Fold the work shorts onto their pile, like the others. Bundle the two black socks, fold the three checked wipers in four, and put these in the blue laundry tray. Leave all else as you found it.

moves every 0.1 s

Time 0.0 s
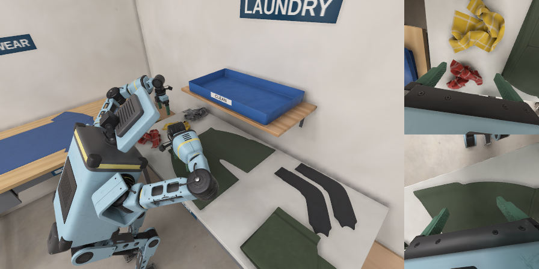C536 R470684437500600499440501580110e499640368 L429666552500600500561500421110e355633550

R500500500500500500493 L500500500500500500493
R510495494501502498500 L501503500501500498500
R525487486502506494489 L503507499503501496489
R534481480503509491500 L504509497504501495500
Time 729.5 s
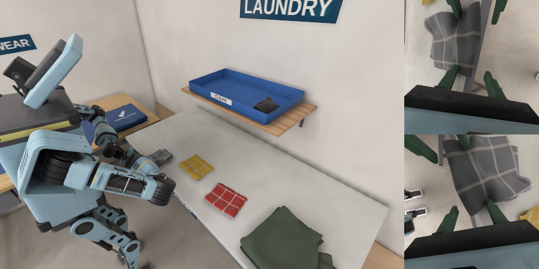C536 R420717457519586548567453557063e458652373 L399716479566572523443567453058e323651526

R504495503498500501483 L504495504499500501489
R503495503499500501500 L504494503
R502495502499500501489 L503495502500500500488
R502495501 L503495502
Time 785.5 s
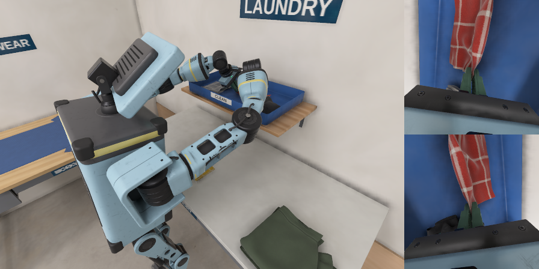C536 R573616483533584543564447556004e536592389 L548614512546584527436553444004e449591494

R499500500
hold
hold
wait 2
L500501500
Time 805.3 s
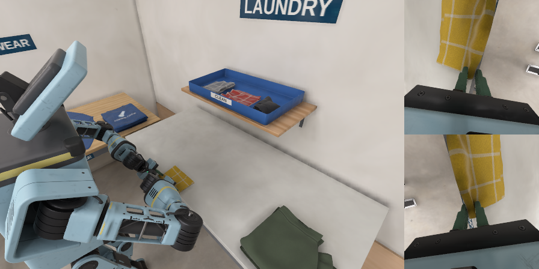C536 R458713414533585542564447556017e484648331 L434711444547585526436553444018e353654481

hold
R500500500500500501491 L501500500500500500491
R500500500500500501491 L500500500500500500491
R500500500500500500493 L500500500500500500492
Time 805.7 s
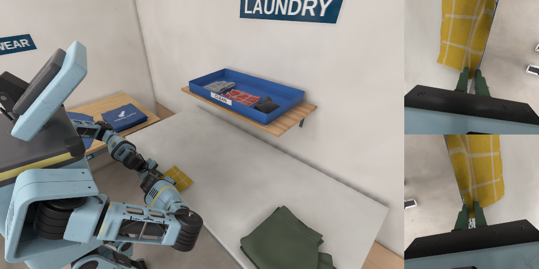C536 R458713414533585542564448556013e485648331 L434711444547585526436553444015e353654481

R500500500500500500493 L500500500500500500492
R500500500500500500493 L500500500500500500493
hold
L500501500
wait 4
R502493502501501500500 L502492502
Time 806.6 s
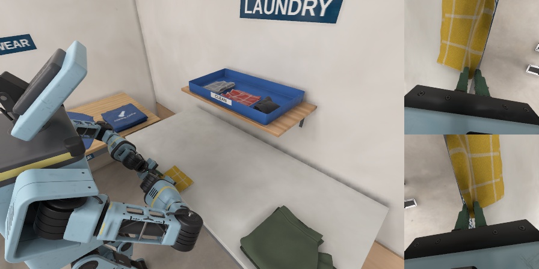C536 R458713414533585542564447556012e485648331 L434711444547585526436553444014e352654481

R504485504 L503484503500501501500e505490506
R506481506 L505481505e506487507
R508481506500501500500 L506482505500501500500
R509480507 L508481507
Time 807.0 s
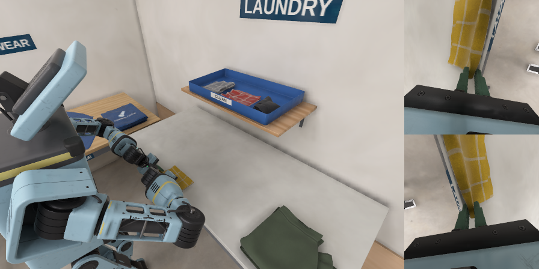C536 R461704417534584542565447554012e486644332 L437703446547585526435552445014e354649483

R509480508 L509480508
R510480509 L511479509
R511480510 L512480510
R512480510 L512481510
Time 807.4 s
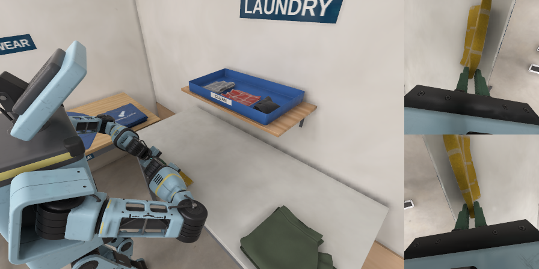C536 R466695421534584542565447554012e489640333 L442694450547585526435553445014e357645485

R512481510500499500500 L512481510500499500500
R512480510 L511480510
R511479510 L511479510
R510475509 L510476509501500500500
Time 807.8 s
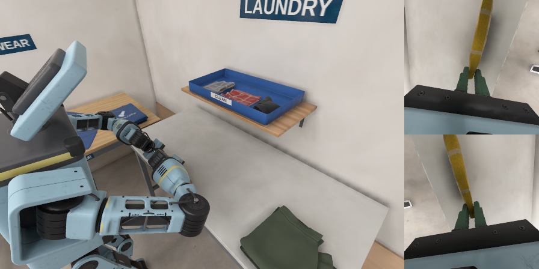C536 R471688424533584542565447555012e491634335 L446686453546585526435552445014e360640487

R509471508501500499500 L509472509501500499500
R509468508e506480504 L508468508
R508468507 L507468506501500499500
R505479504 L505479504
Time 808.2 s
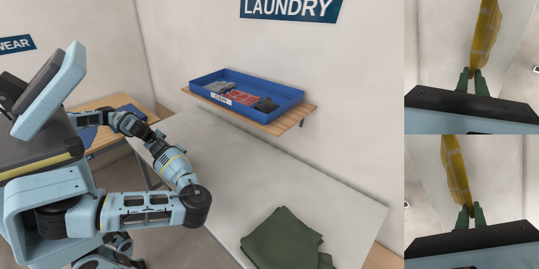C536 R475673428534583543564446554012e493626337 L450671457548584527436554446014e363634489

R501494501 L502494501
hold
R500499500501499499500
hold
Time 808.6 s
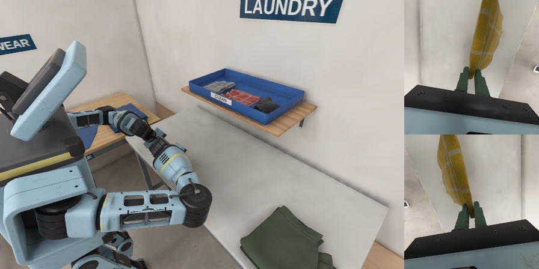C536 R475672428534583544563445554012e493626337 L450671457548584527436554445014e363633489

R500501500500500500500
R500501500
hold
hold
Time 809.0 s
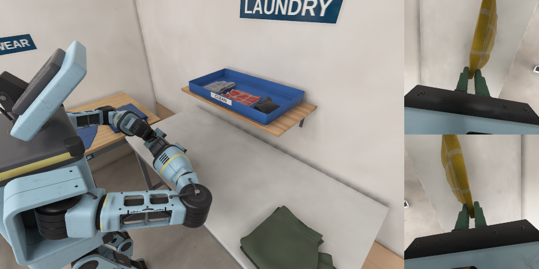C536 R475672428534583544564445554012e493626337 L450671457548584527436554445014e363633489

hold
hold
hold
hold
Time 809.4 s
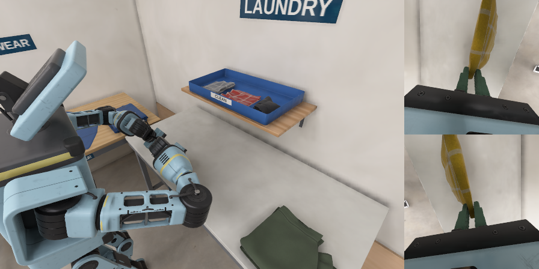C536 R475672428534583544564445554012e493626337 L450671457548584527436554445014e363633489

hold
hold
hold
hold
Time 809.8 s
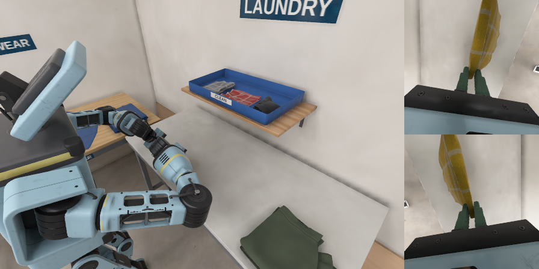C536 R475672428534583544564445554012e493626337 L450671457548584527436554445014e363633489

hold
hold
hold
hold
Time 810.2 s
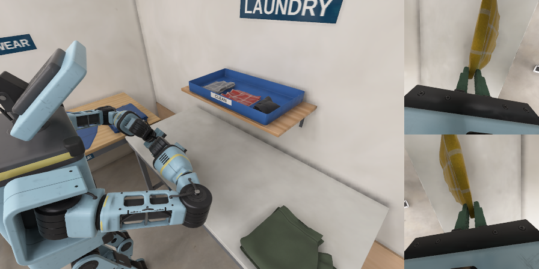C536 R475672428534583544564445554012e493626337 L450671457548584527436554445014e363633489

hold
hold
hold
hold
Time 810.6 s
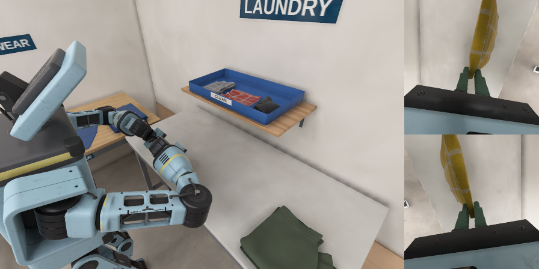C536 R475672428534583544564445554012e493626337 L450671457548584527436554445014e363633489

R502481502501500499500 L503481503501499499500
R505462504502500498500 L505461505502499498500e508479505
R506453505502500497500 L506453505503500497500e509474506
R505456504502500497500 L505456505503500497500
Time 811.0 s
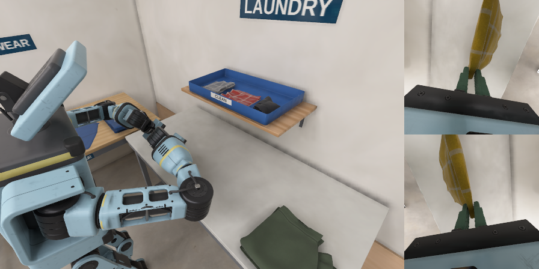C536 R477657430537581546562442553012e495619338 L452655459550581530439558447014e366626490

R505456504502500497500 L505456505503500498500
R505454505502500497500 L506455505503500497500
R505455505502501497500 L506456505503500497500
R504455504503501497500 L505456505503499497500
